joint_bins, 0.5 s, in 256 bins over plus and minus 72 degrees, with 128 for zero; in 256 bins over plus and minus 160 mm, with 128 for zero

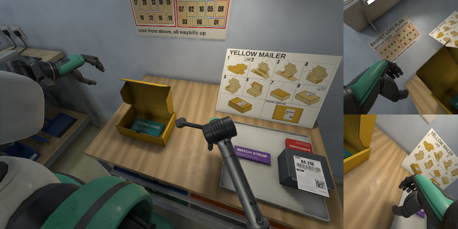R joints 2 63 15 135 53 -82 33, 441 -311 890, -1 0 -100, 100 1 -1, 54, tips 15 13 124, 21 81 125, 4 83 126, -13 83 122, -27 84 109. L joints 54 73 -24 143 49 -61 48, 488 164 1068, 51 -16 -84, -80 28 -54, 44, tips 15 -17 125, 21 -76 125, 4 -77 125, -12 -77 121, -28 -79 109. Torso joints 189. Base. Camera 101 -327 1392, 61 30 -73, 35 -93 -9

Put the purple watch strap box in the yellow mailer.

125 126 145 97 142 136 92 146 128 128 128 128 128 128 128 128 128 128 128 128 128 128 128 128 128 128 128 128 128 128 118 128 128 128 128 128 128 128 128 128 128 128 128 128 128 128 128 128 128 128
